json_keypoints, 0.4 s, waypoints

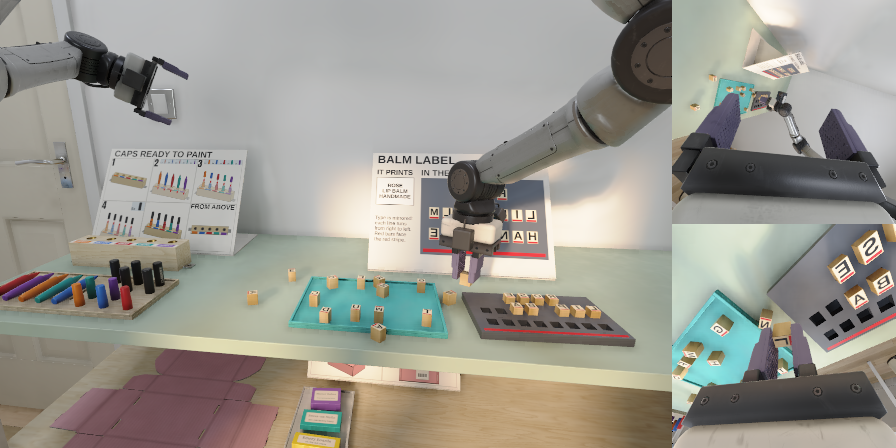R 269 -299 873, 0 1 -100, -26 -97 -1, 19. L 224 328 1194, 62 -66 -42, 27 -33 91, 94. Base. Camera -434 -331 1151, 89 38 -27, 39 -92 0
{"right": {"points": [269.0, -300.0, 992.7, 274.1, -280.5, 872.8, 264.1, -317.9, 872.6]}, "left": {"points": [149.3, 407.1, 1244.8, 238.9, 309.1, 1245.8, 208.1, 346.1, 1142.5]}, "base": [0.0, 0.0, 0.000]}

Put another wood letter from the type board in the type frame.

{"right": {"points": [255.3, -347.6, 985.7, 268.1, -339.4, 865.8, 243.5, -354.4, 865.6]}, "left": {"points": [149.8, 406.9, 1245.1, 239.5, 308.9, 1246.1, 208.7, 345.9, 1142.8]}, "base": [-0.2, 0.1, 0.000]}
